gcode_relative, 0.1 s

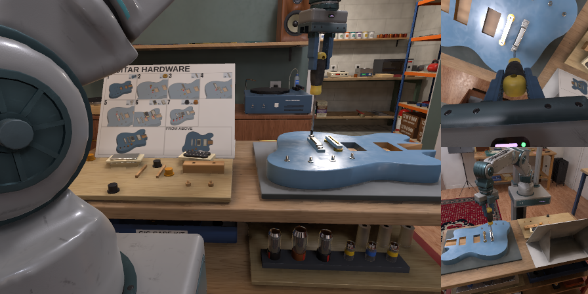R 604 -352 1120, 0 0 -100, -48 87 0, 31. Camera -96 -152 1134, 95 7 -31, 7 -100 -2

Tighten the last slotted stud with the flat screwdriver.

G91 G1 X0.1 Y1.3 Z-0.1 A-0.1 B0.0 C-11.5 S21.7
